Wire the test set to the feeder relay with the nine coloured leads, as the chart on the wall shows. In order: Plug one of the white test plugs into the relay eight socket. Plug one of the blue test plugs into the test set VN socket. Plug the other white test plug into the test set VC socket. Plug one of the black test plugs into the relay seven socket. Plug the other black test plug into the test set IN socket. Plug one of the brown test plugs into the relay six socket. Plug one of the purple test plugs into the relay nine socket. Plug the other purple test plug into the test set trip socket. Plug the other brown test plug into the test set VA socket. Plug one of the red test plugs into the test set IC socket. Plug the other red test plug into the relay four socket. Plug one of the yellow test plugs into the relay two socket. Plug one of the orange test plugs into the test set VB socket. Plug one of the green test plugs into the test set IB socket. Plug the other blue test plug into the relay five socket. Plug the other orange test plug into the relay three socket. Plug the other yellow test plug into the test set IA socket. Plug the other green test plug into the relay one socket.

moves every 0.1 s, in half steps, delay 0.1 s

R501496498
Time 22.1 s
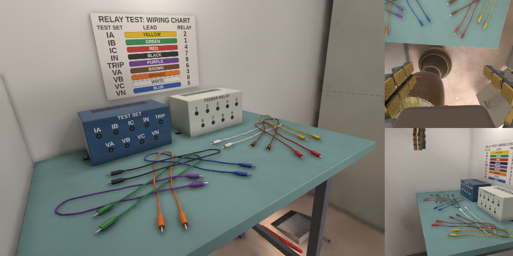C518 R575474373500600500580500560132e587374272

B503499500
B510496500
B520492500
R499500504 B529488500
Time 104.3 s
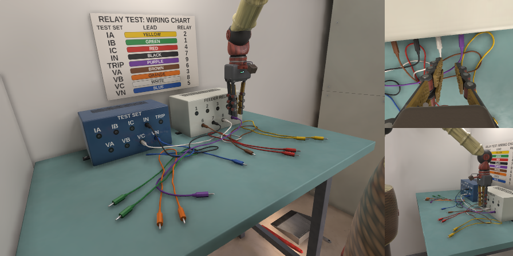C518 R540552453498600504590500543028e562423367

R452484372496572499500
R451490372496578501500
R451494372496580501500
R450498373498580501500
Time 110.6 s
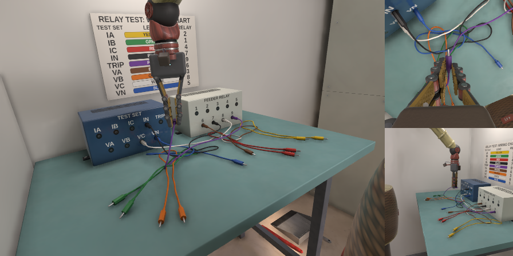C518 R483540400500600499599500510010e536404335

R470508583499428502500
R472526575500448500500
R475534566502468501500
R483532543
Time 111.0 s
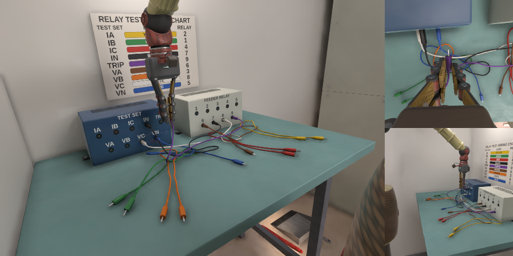C518 R477544416501600498586500550010e531414345

R492522525
R498508508
hold
hold
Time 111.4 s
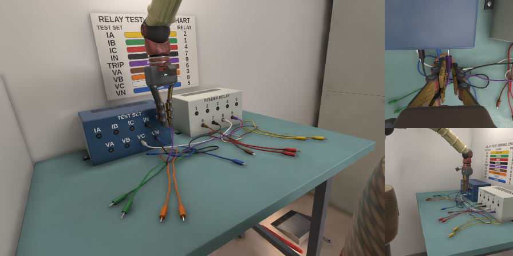C518 R475548421500600499584500554010e529420350

R502498499
hold
hold
hold
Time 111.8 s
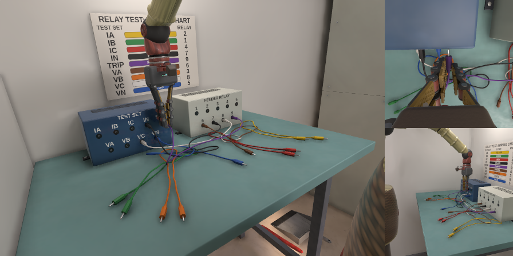C518 R474548420500600500585500553010e529420350

R499496504500498500500
R497496510
R495496511
R495496511
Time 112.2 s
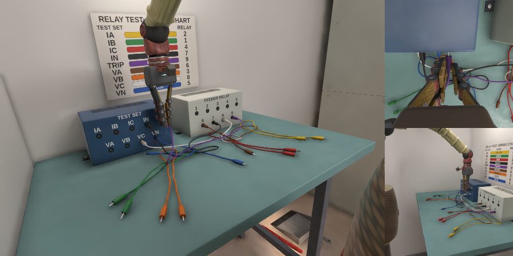C518 R474548422500600499584500554010e528421350

R496496509
R497496510501500502500
R495494513503500503500
R494492515
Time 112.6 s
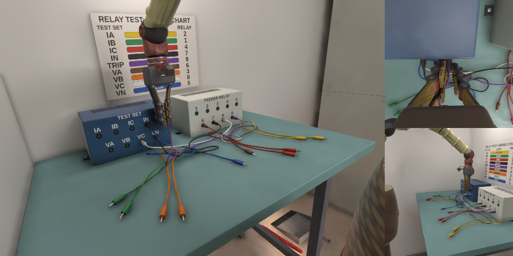C518 R473549424500600499584500554010e528423352

R492490516505500503500
R492490516
R491488518
R492488516505498503500
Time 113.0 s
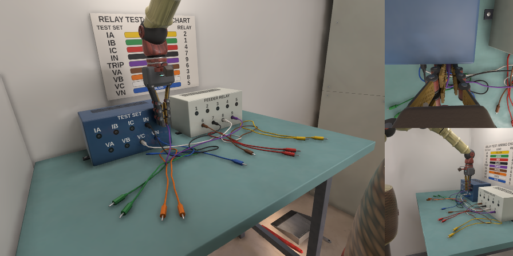C518 R472549425500600500584500554010e527424352

hold
hold
R498490506501500502500
R502492499500500500500
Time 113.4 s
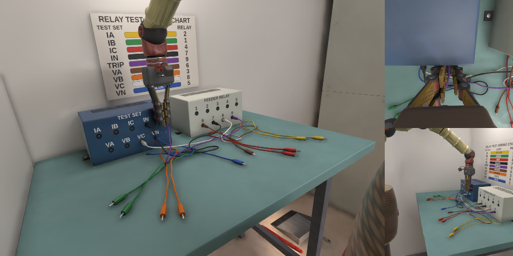C518 R471549425500600500584500555010e527425353

R505494495498500499500
R506494493
hold
hold
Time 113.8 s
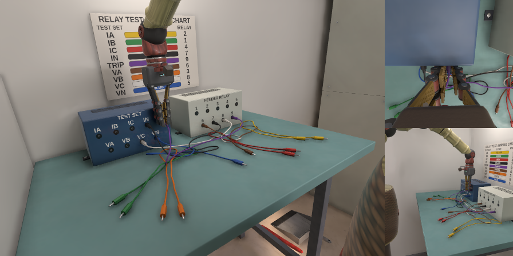C518 R471549425500600500584500555010e527424352

hold
R505494497
R505494497500500500500
hold
hold
R505494497500500500511
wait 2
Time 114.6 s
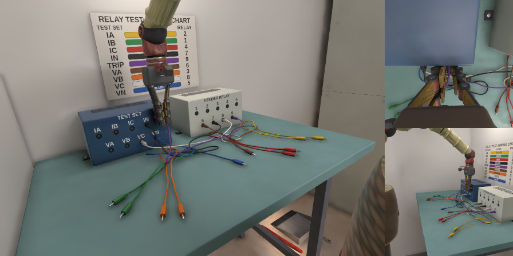C518 R471549425500600500584500555010e527424352

hold
R503496497
hold
R505492497
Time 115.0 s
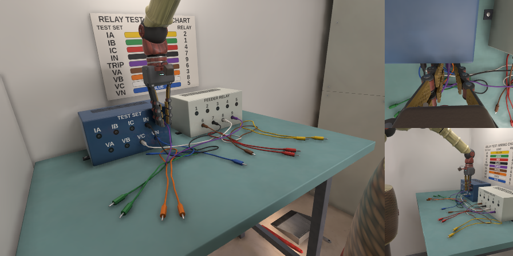C518 R472548425500600500584500554022e527424352

R513472491
R527454482500508500520
R550446474500528500500
R570456470498550499500
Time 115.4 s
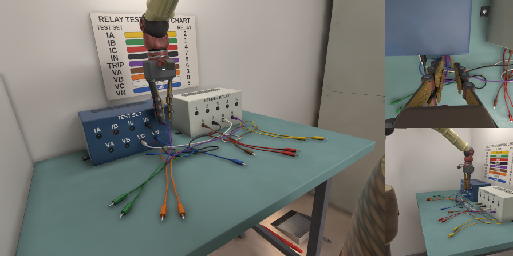C518 R475543423500600500586500552022e529420350

R571472475498568499500
R565488482498578499500
R558500484498582499500
R555504485500582500500
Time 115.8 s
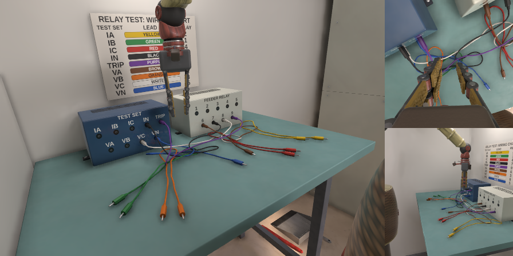C518 R488538418500600499600501507035e537410345

R555504485501582498500
R555504485501582498500
R555506485500582500500
R555510485500582500500
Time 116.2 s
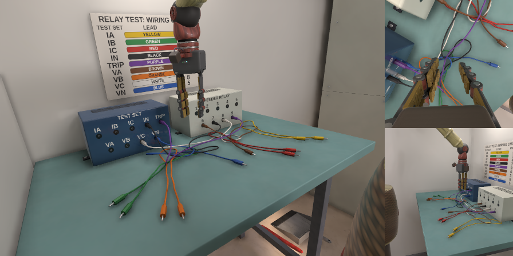C518 R498540415500600500588500452042e543407343

R555512485498582499500
R554512489500584500500
R553514487500584500500
R553516487500582500500
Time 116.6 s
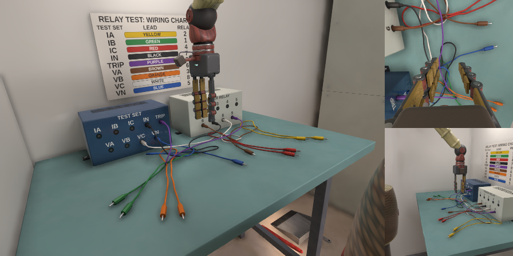C518 R509543413499600500547500412042e548404342

R553514487500582500500
R553516487501582498500
R551518488499582498500
R549522488498582499500
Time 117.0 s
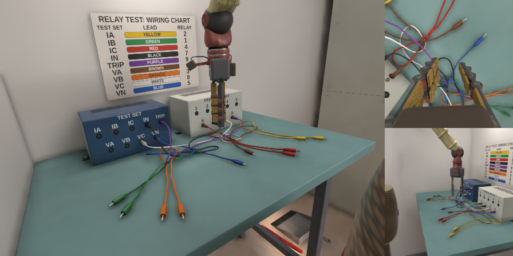C518 R519547410500600500492500400042e552403341

R551522488500582500500
R551524488501582498500
R553528487501582498500
R552532489500574500500
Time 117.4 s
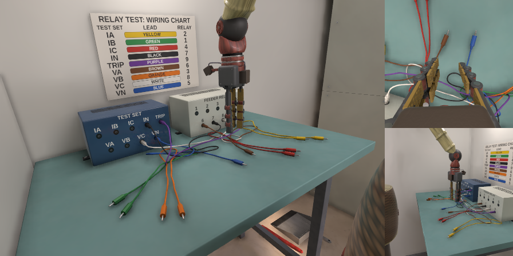C518 R529552408500600500440500420042e556403342

R549538488500556500500
R537536491500536500500
R522528493501518498500
R509514496
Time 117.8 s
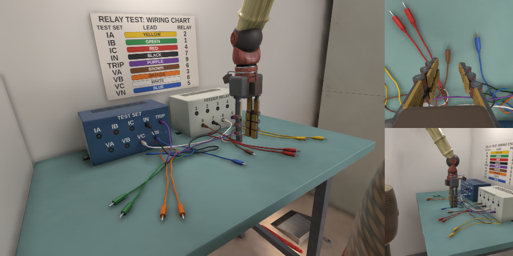C518 R538560407499600500415499447042e559406345

hold
hold
hold
hold
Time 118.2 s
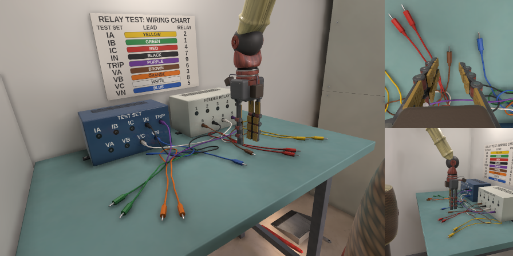C518 R538561406500600500415500447042e559407346

hold
hold
R499498498
hold
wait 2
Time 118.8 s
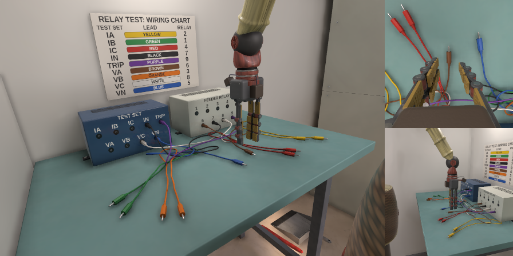C518 R538561406500600500415500447042e559407346

R501520498502500501480
R501540498
R499546496
R498528501
R501516498
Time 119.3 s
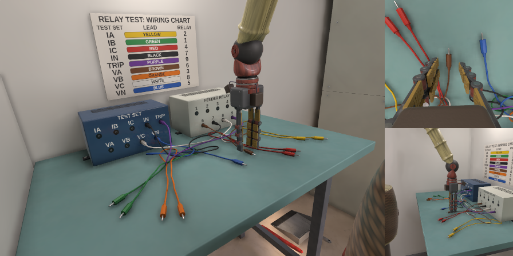C518 R538568406500600500415500447041e558411349

R503508497
R501504496
hold
R501500498
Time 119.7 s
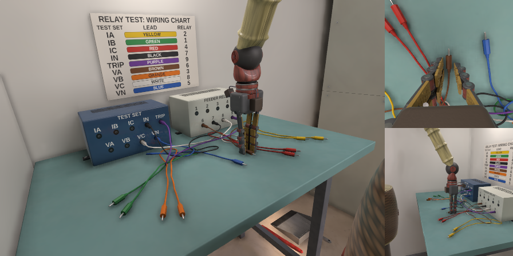C518 R538571406500600500415500447022e557413350

R501500498500500500478
hold
hold
hold
hold
